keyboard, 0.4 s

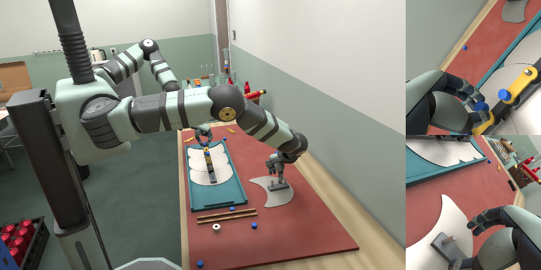R 207 564 791, 0 100 0, -18 0 98, 48, tips 12 9 105, 20 70 106, 5 70 106, -8 34 55. L -48 530 1028, 0 100 0, -99 0 -10, 9, tips 13 -29 104, 20 -51 105, 5 -50 104, -9 -36 47. Base. Camera 1434, -4 43 90, 99 10 0

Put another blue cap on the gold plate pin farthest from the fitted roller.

L> d14 r1 s67 x9 thumb -1 -1 -1 index 0 1 0
